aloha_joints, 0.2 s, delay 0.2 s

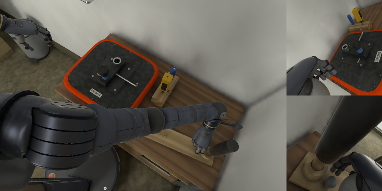R joints 27 27 66 43 -46 -99 134, 230 -661 48, -3 -10 -99, -96 28 0, 44, tips 15 17 124, 24 76 125, 6 76 125, -10 40 66, -22 39 60. L joints 21 39 -23 125 60 -77 -11, 441 131 300, 6 -9 -99, -54 84 -10, 61, tips 15 -9 125, 21 -85 126, 4 -85 125, -12 -86 122, -27 -88 109. Torso joints 839. Base. Camera 22 -361 902, 43 3 -90, 19 -98 6
[0.360, 0.684, -0.406, 2.186, 1.049, -1.348, -0.194, 0.64, 0.015, -0.009, 0.125, 0.021, -0.085, 0.126, 0.004, -0.085, 0.125, -0.012, -0.086, 0.122, -0.027, -0.088, 0.109, 0.471, 0.463, 1.156, 0.743, -0.800, -1.726, 2.346, 0.46, 0.015, 0.017, 0.124, 0.024, 0.076, 0.125, 0.006, 0.076, 0.125, -0.010, 0.040, 0.066, -0.022, 0.039, 0.060, 0.839, 0.000, 0.000, 0.000]

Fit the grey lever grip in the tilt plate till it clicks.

[0.360, 0.684, -0.406, 2.186, 1.049, -1.348, -0.194, 0.64, 0.015, -0.009, 0.125, 0.021, -0.086, 0.126, 0.004, -0.085, 0.125, -0.012, -0.086, 0.122, -0.027, -0.088, 0.109, 0.471, 0.463, 1.156, 0.744, -0.800, -1.726, 2.345, 0.06, 0.015, 0.033, 0.124, 0.024, 0.064, 0.125, 0.006, 0.064, 0.126, -0.010, 0.040, 0.066, -0.021, 0.039, 0.060, 0.839, 0.000, 0.000, 0.000]
